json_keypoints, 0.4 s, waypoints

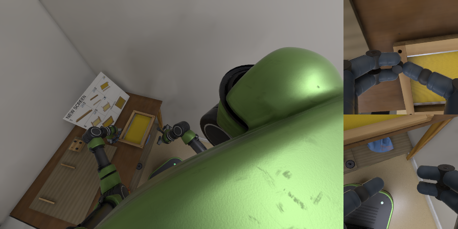R 334 -141 911, 58 3 -82, 33 -92 20, 40, tips 0 -29 130, 12 28 130, -12 28 131. L 518 132 858, -2 3 -100, 38 -93 -4, 3, tips 0 10 129, 12 -9 131, -12 -10 131. Base. Head -37 62. Camera 83 -39 1688, 37 -28 -88, -60 -80 0
{"right": {"points": [264.9, -144.9, 1008.7, 324.1, -113.4, 904.7, 344.0, -168.6, 916.6], "thumb": [0.0, -29.4, 129.6], "index": [11.5, 27.6, 130.3], "middle": [-11.5, 27.5, 130.7]}, "left": {"points": [520.9, 128.3, 978.4, 522.7, 121.9, 858.0, 514.3, 142.7, 858.9], "thumb": [0.0, 10.3, 128.8], "index": [11.5, -9.2, 130.7], "middle": [-11.5, -9.6, 131.0]}, "base": [0.0, 0.0, 0.000], "head": [-0.644, 1.081]}

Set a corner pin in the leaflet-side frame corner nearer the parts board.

{"right": {"points": [265.0, -144.8, 1008.6, 324.2, -113.3, 904.6, 344.1, -168.6, 916.6], "thumb": [0.0, -29.3, 129.7], "index": [11.5, 27.2, 130.0], "middle": [-11.5, 27.8, 130.8]}, "left": {"points": [519.5, 128.8, 975.3, 520.8, 122.7, 855.0, 515.7, 142.0, 855.6], "thumb": [0.0, 8.0, 127.8], "index": [11.5, -7.7, 130.4], "middle": [-11.5, -7.1, 130.0]}}
